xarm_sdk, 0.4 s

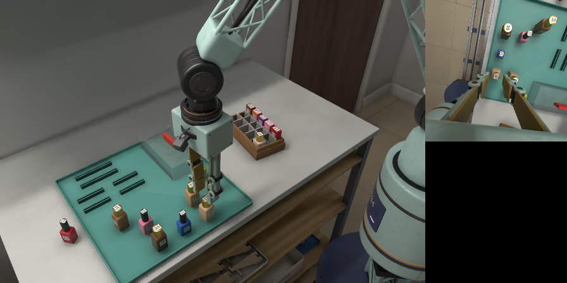R 643 184 118, 0 -1 -100, 77 -64 0, 42. Base. Camera 528 831 827, 11 -76 -64, -99 -13 -2
arm.set_servo_cartesian([643.4, 184.3, 118.5, 180.0, 0.4, 50.3])
arm.set_gripper_position(202)
base.move(0.0, 0.0, 0.0)

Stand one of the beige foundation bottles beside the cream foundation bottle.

arm.set_servo_cartesian([643.5, 184.4, 93.3, 180.1, 0.1, 50.4])
arm.set_gripper_position(205)
base.move(0.1, 0.1, 0.0)
